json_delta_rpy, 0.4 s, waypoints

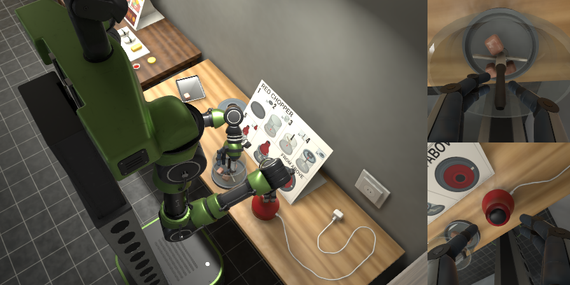R 385 -237 968, 0 0 -100, -50 -87 0, 71, tips 0 -45 146, 12 44 147, -12 44 147. L 343 -27 875, -34 6 -94, -18 -98 0, 29, tips 0 24 145, 12 -22 146, -12 -22 146. Base. Camera -108 -711 2217, 30 49 -82, 83 -56 -4

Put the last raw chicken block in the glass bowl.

{"right": {"position": {"x": 0.0, "y": -0.1, "z": 0.0}, "thumb": {"thumb_x": 0.0, "thumb_y": -0.3, "thumb_z": 0.0}, "index": {"index_x": 0.0, "index_y": 0.4, "index_z": -0.4}, "middle": {"middle_x": 0.0, "middle_y": 0.4, "middle_z": -0.4}}, "left": {"position": {"x": 0.2, "y": 4.8, "z": 64.6}, "rotation": {"roll": 0.9, "pitch": -1.1, "yaw": 3.5}, "grip": 0.24, "thumb": {"thumb_x": 0.0, "thumb_y": 1.1, "thumb_z": 0.0}, "index": {"index_x": 0.0, "index_y": -0.8, "index_z": -0.1}, "middle": {"middle_x": 0.0, "middle_y": -1.3, "middle_z": 0.0}}, "base": {"forward": 0.1, "left": -0.1, "turn_left": 0.0}}
